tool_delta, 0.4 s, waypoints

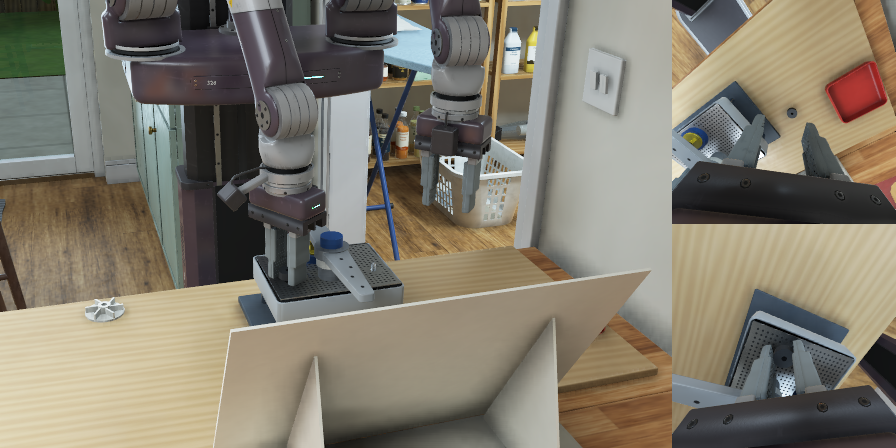R -56 525 1035, 0 100 1, -79 -1 62, 25. L 169 455 1131, 0 100 -1, 89 -1 -45, 48. Base. Camera 1519, 1 40 92, 100 -2 0

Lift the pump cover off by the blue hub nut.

R499501496499501405475 L500500500 B500500500
